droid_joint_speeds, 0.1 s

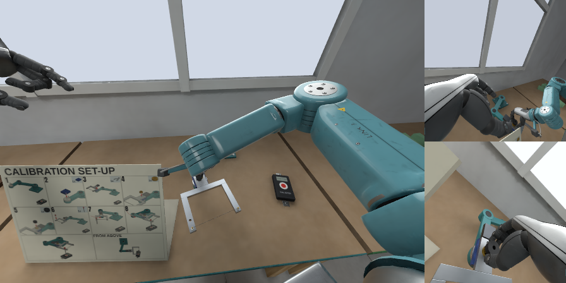R joints 104 26 -104 122 54 -93 116, 462 -92 146, 0 0 -100, 95 -31 0, 25, tips 14 26 124, 24 66 125, 6 66 125. L joints 81 36 -20 83 104 -95 37, 499 172 452, -41 -71 -58, -87 50 0, 43, tips 15 -7 124, 15 -87 126, 6 -43 74. Torso joints 285. Base. Head -20 40. Camera 157 -29 550, 72 -26 -64, -34 -94 0

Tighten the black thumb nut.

[0.00, 0.05, -0.01, 0.05, -0.05, 0.06, -0.07, 0.72, 0.000, 0.000, 0.000, 0.000, 0.000, 0.000, 0.000, 0.012, 0.002, 0.00, 0.00, 0.00, 0.00, 0.00, 0.00, 0.01, 0.56, 0.000, 0.000, 0.000, 0.000, 0.000, 0.000, 0.000, 0.000, 0.000, 0.000, 0.000, 0.000, 0.00, 0.00, 0.00]
